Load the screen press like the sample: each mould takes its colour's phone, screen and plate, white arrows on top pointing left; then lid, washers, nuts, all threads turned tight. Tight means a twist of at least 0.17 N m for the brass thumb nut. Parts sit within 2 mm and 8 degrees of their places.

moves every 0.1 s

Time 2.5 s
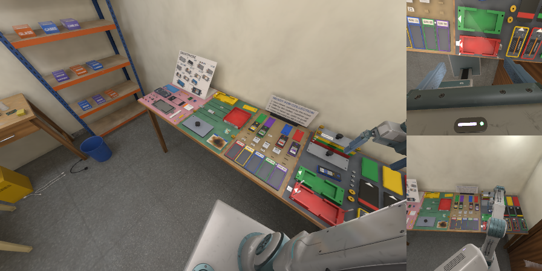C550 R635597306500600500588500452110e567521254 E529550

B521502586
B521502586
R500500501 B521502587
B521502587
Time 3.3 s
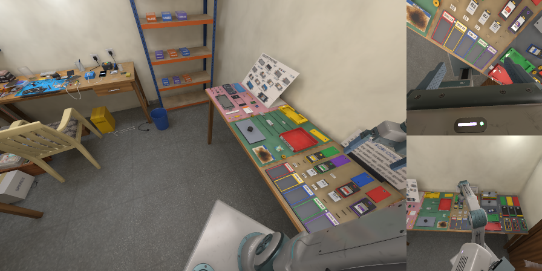C550 R635597307500600500588500452110e567521254 E529550

B520502584
B520502582
B519502580
B519502578
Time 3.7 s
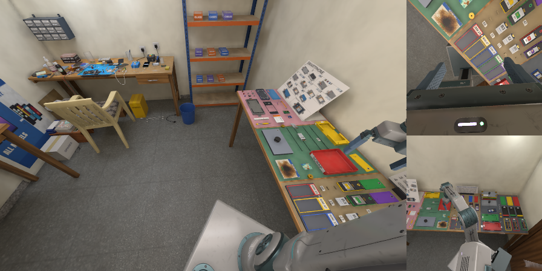C550 R635597307500600499588500452110e567521254 E529550

B518502576
B518502574
B517502571
B516502567
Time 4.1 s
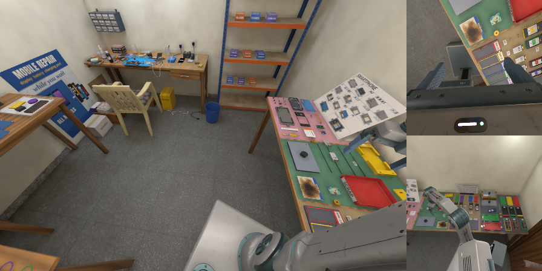C550 R635597307500600500588500452110e566521256 E529550

B515502564
R500500499 B515502561
B514502557
B513502553
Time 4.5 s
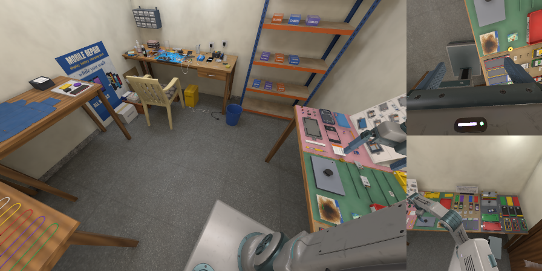C550 R635597306500600499588500452110e567521255 E529550

B511502549
B510502545
B509502541
B509502537
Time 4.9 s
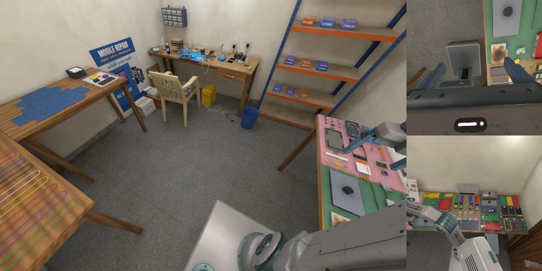C550 R635597306500600499588500452110e567521254 E529550

B508502532
B506502526
R501500499 B505502522
B504502519
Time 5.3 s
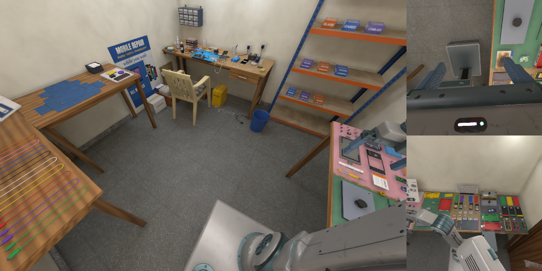C550 R636597306500600500588500452110e567521254 E529550

B503502514
B501502508
hold
B494502501
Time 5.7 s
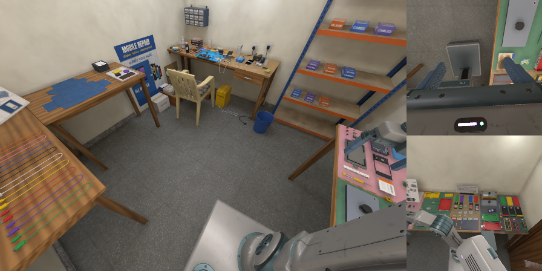C550 R636597306500600500588500452110e567521254 E529550

B484502496
B472502494
B462501497
B454501496
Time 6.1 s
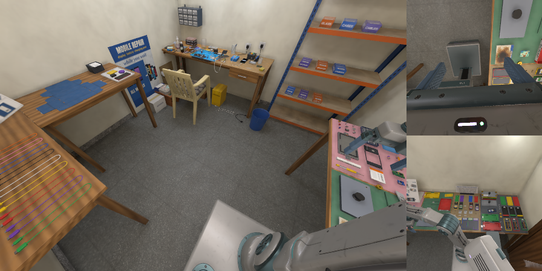C550 R636597306500600499588500452110e565521252 E529550

R499499499 B447501491
B441501486
B436500485
B433500483
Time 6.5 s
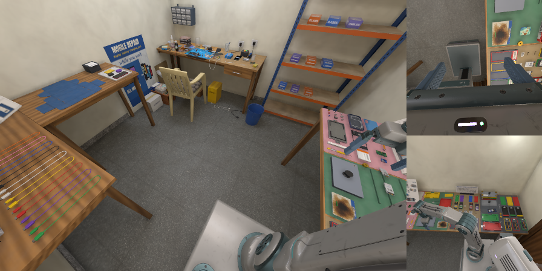C550 R636597306500600500588500452110e567521254 E529550

B432500481
B433500479
B436500479
B440500479
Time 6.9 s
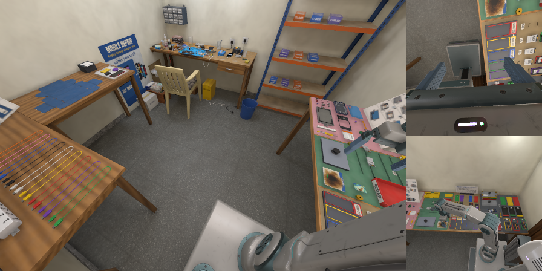C550 R636597306500600500588500452110e565521251 E529550

B446500481
B453499483
B462499486
B471499488
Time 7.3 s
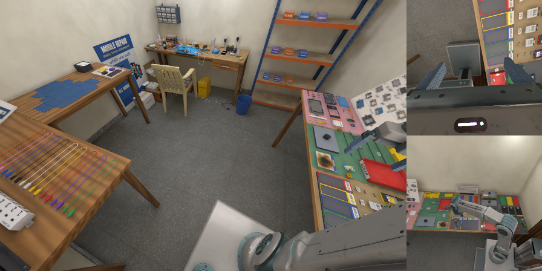C550 R636597306500600500588500452110e567521255 E529550

B481499490
hold
hold
R501501502
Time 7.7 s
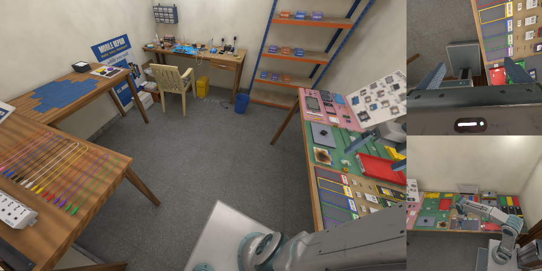C550 R636597306500600500588500452110e567521254 E529550

hold
hold
hold
hold
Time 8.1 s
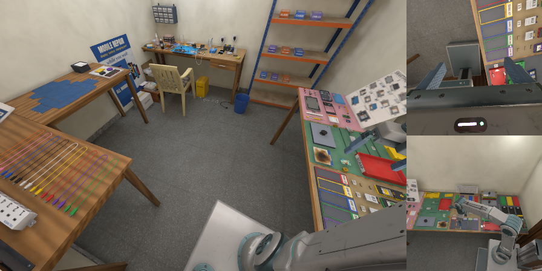C550 R636597306500600500588500452110e567521254 E529550

B500500500 E496500
E482500
E459499
E431499
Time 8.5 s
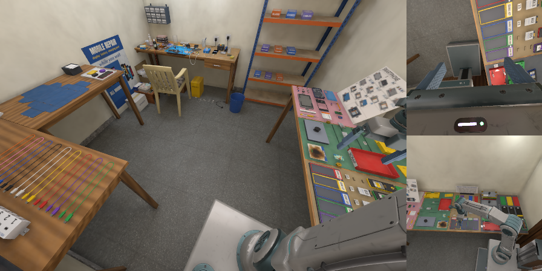C550 R630597314500600500591500458110e565521258 E526550

E403498
E378498
E357497
E341497
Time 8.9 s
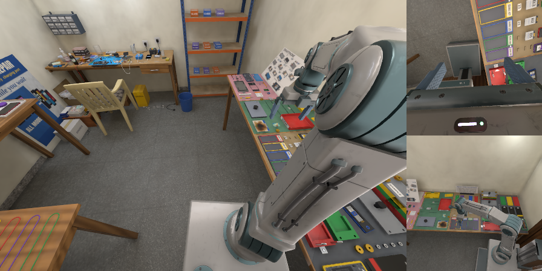C549 R578597363500600500600500504110e546521284 E499549

E330496
E325496
E326497
E333497
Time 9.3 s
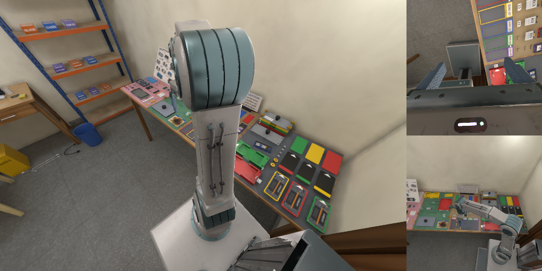C549 R469597379500600500571500570110e499521298 E456548

E346497
E364497
E386498
E412498
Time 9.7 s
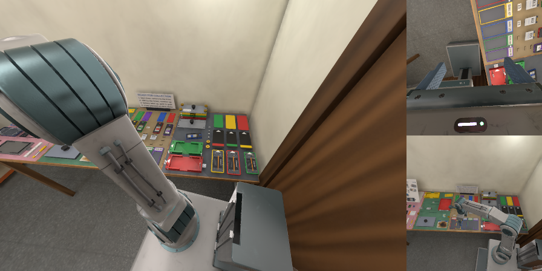C548 R389597332500600500517500599110e460522283 E421548

E441499
hold
hold
hold
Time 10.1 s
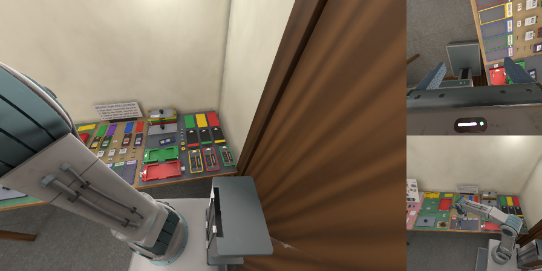C548 R371598307500600500497500600110e450522274 E409547

hold
hold
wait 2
R508493503500502500500
R519486507500505500472
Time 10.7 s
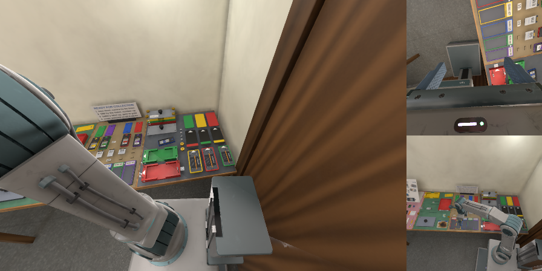C548 R371597306501600500497500600110e451521273 E409547

R536485514500510500500
R550489519500515500500
R558493522500517500500
R560496522500517500500
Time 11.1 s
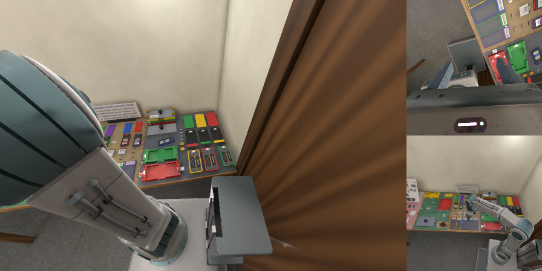C548 R391592314500600500517500599082e465520269 E409547

R560499522500517500500
R560500523500518499500
R560500523500518499500
R559500523500517499500
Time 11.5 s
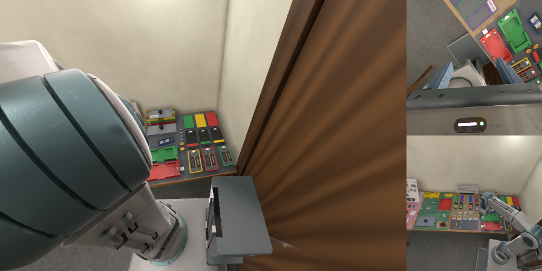C548 R416591324500600500542500591082e479521263 E409547

R559500523500517499500
R560500523500517500500
R560500523500517500500
R560499523501517499500
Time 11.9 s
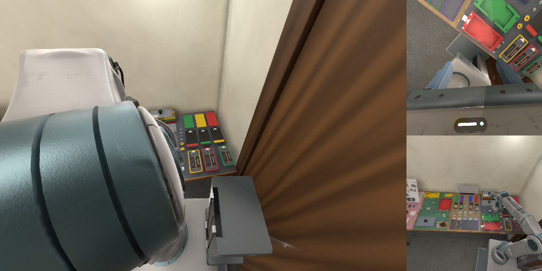C548 R439591332499600499561501579082e486522258 E409547

R559499523501518499500
R559500523500518499500
R560500524500517499500
R559501524500517499500
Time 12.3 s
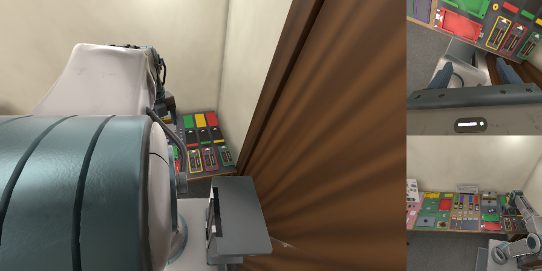C548 R468591343499600500582501558082e485522258 E409547

R559505523500517499500
R557513523500517500500
R551526522501515500500
R545538519501513499500
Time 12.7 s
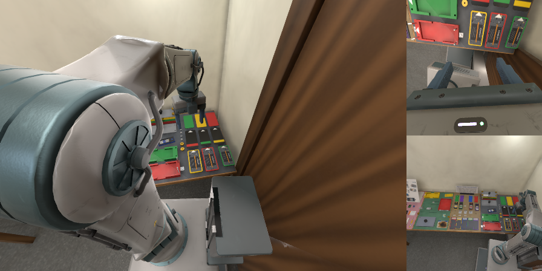C548 R489595352499600499592501538082e476520268 E409547

R537549515500510499500
R529556513500508499500
R521560511501506499500e478511554
R516562508501505499500
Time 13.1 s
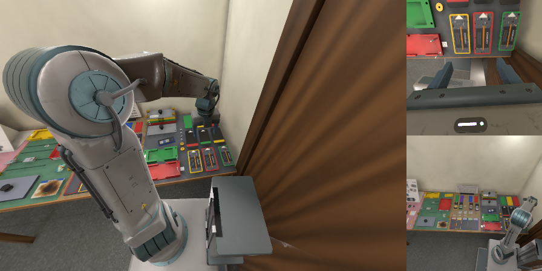C548 R505620358499600500597501524082e463523290 E409547

R512563505500504499500
R508564505
R506563504501501500500
R505560502501501500500
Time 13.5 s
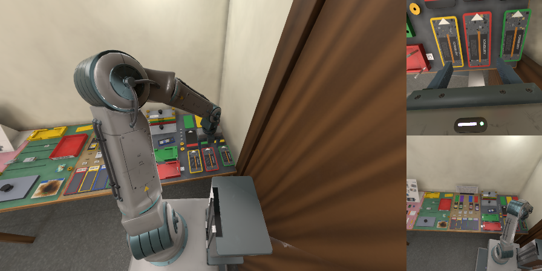C548 R509647360500600500598500520082e462532312 E409547

R502552500
R500542500
R500528500
R500517500
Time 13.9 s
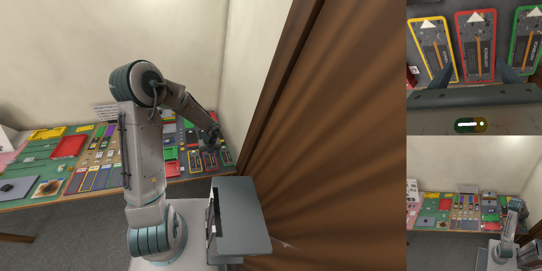C548 R510665360500600500598500519082e465539325 E409547

R499508501
R500503500500501500500
R500500500
hold
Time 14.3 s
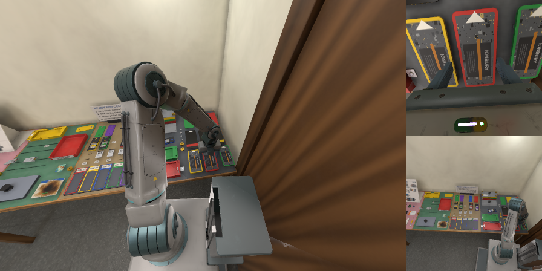C548 R510668360500600500598500518082e466541326 E409547

hold
hold
R503504503
R505508505
R505511505
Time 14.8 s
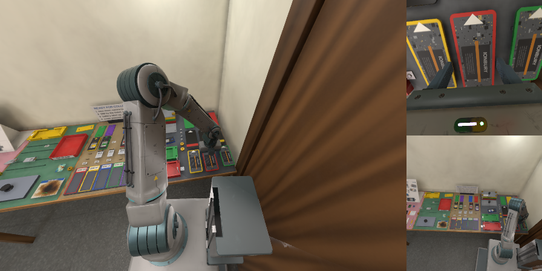C548 R511669361500600500598500518082e467542328 E409547

R503511502
R501510501
R500509501
hold
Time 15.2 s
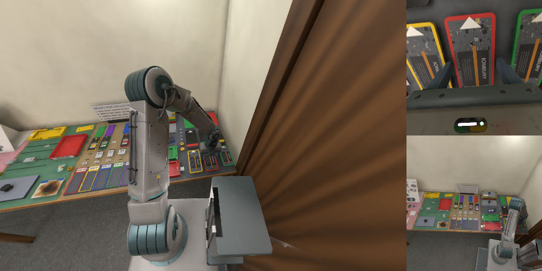C548 R512674362500600500598500518082e469545331 E409547

hold
R500500499
hold
R500500500500500500488
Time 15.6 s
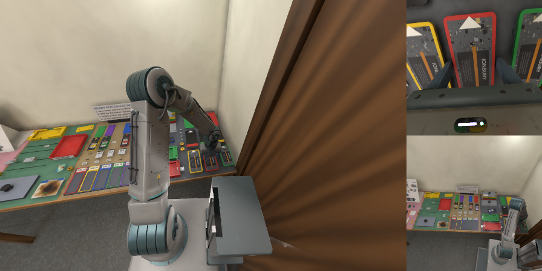C548 R512674362500600500598500518082e469545331 E409547

hold
hold
hold
R500498500500500500494
R499489500
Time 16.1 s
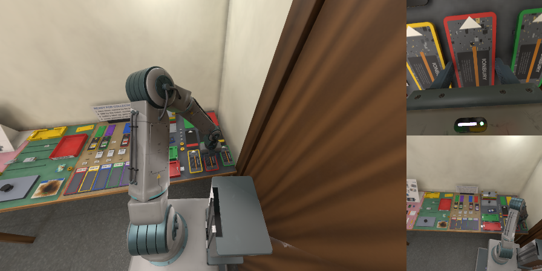C548 R512673362500600500598500518075e469545331 E409547

R498476499500499500500
R494461497500496500500
R487450496500491500500
R475449492500484500500
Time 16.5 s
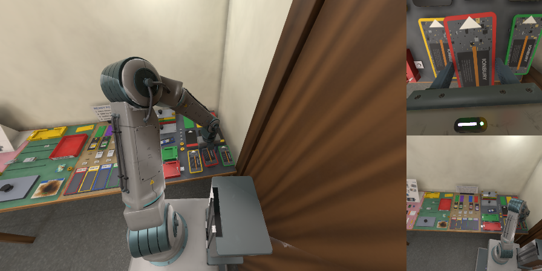C548 R508656360500600500596500528075e464536320 E409547

R465455488500477500500
R457468486500472500500
R454480485500469500500
R451490485500468500500
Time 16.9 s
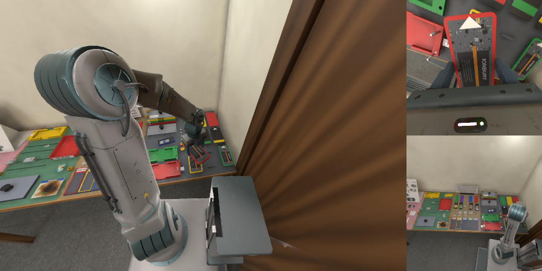C548 R492644355500600501580500560075e461525298 E409547

R451496485500468500500
R451499485500468500500
R452499485499468500500
R452499485499468500500
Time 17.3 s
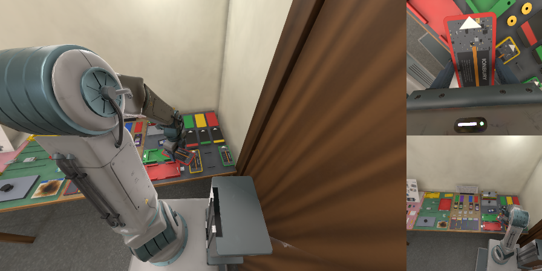C548 R468643348500600500537500593075e461522287 E409547

R451500485500468500500
R451504485500468500500
R454511486500470501500
R466528490500477501500
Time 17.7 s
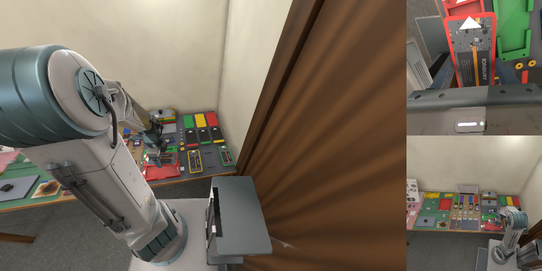C548 R448647342500600500492500600075e459522284 E409547

R479542494500486500500
R490544497500493500500
R496537499
R500526499
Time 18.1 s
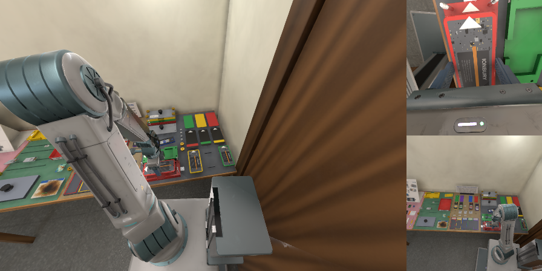C548 R444663340500600500482500598075e448527297 E409547

R501516500
R500508500
R500502500
hold
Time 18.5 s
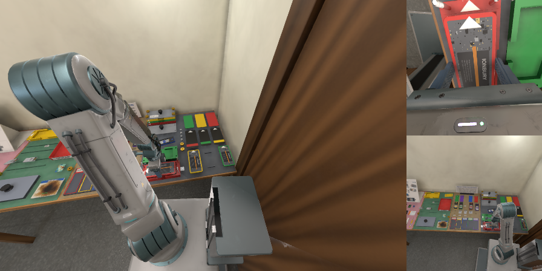C548 R444667340500600500483500598075e447529302 E409547

hold
hold
R500502501
R501504502500499500500
R501506502
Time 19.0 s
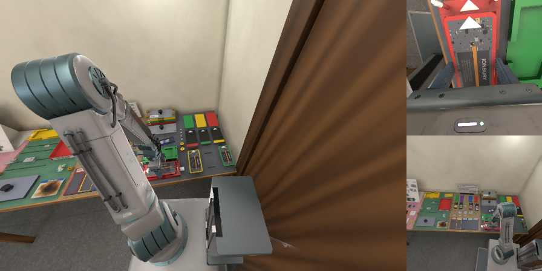C548 R445668341500600500482500598075e447530303 E409547

R500507501
R500507500500500501500
R500507500
R500508500500500500500
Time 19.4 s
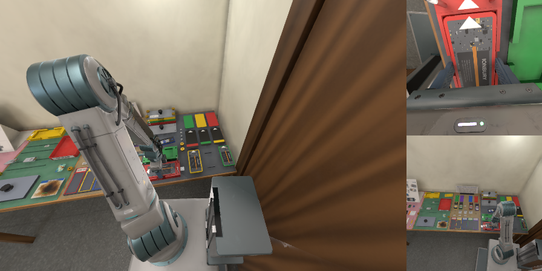C548 R445671341499600500482500598075e447531307 E409547

R500507500
R500503500
hold
hold
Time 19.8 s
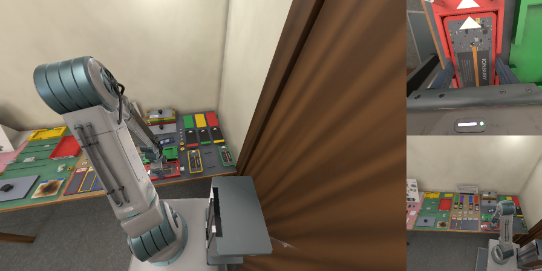C548 R445673341500600500482500598075e446532309 E409547

R500500500500500500510
R500500500500500500509
hold
hold
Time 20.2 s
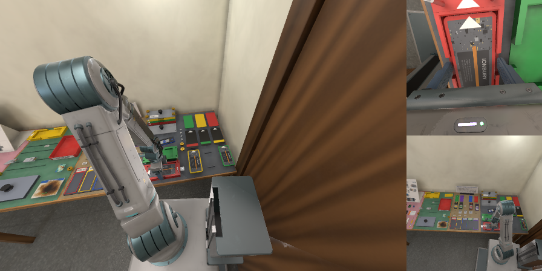C548 R445673341500600500482500598084e446532309 E409547

R500494500
R500484500e500492482
R506476509500507500500e501490478
R515473524500518500500
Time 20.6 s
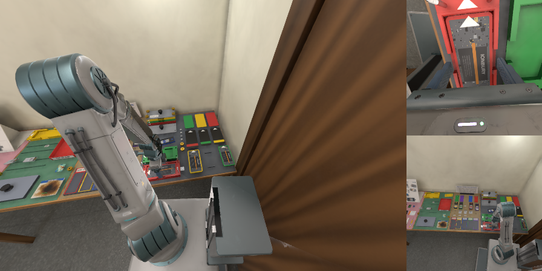C548 R445669341500600500483500599084e446530303 E409547

R522477537500527500497
R525485542499531500500
R527493543500532500500
R527498543500532500500
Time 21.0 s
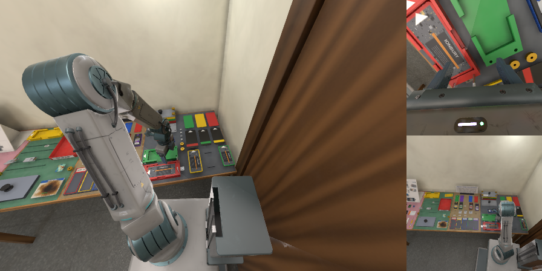C548 R454660357500600500523500597081e447531307 E409547

R527500543500532500500
R527500543500533500500
R527500543500533500500
R527501543500532500500
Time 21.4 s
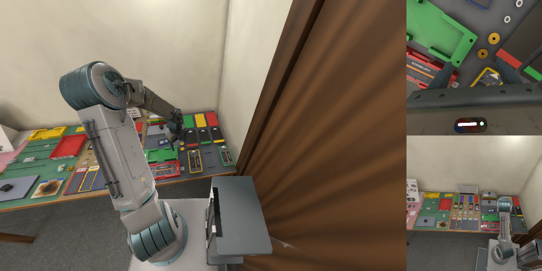C548 R466660376499600500566501575081e445539320 E409547

R526503543500531500500
R525505541500530500500
R522508536500527500500
R519511530501523499500
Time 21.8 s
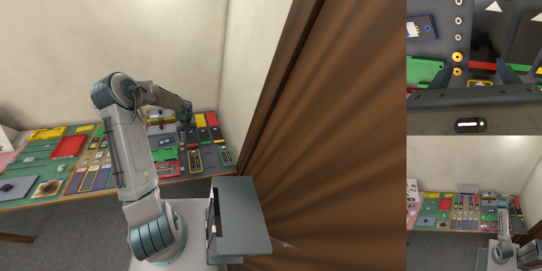C548 R478662395499600499594501533081e445551333 E409547

R513513521501516499500e499522520
R507513512500509500500e499516513
R503509505500504500500e500509507
Re500503502
